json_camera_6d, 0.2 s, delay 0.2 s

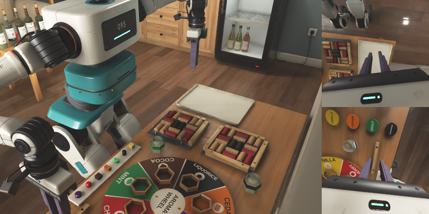R -252 274 691, 1 83 55, -85 -29 45, 32. L 145 -190 1199, 1 84 54, 32 -52 79, 23. Base. Camera 668, -1 -84 -55
{"right": {"position": [-0.252, 0.274, 0.691], "rotation": [-0.534, 0.471, -0.702, -0.846, -0.286, 0.451], "gripper": 0.032}, "left": {"position": [0.145, -0.190, 1.199], "rotation": [-0.949, -0.164, 0.270, 0.316, -0.519, 0.794], "gripper": 0.023}, "base": [0.000, 0.000, 0.000]}

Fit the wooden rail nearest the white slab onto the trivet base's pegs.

{"right": {"position": [-0.253, 0.284, 0.697], "rotation": [-0.539, 0.465, -0.702, -0.842, -0.286, 0.457], "gripper": 0.032}, "left": {"position": [0.146, -0.190, 1.198], "rotation": [-0.949, -0.164, 0.270, 0.316, -0.521, 0.793], "gripper": 0.023}, "base": [0.000, 0.000, 0.000]}
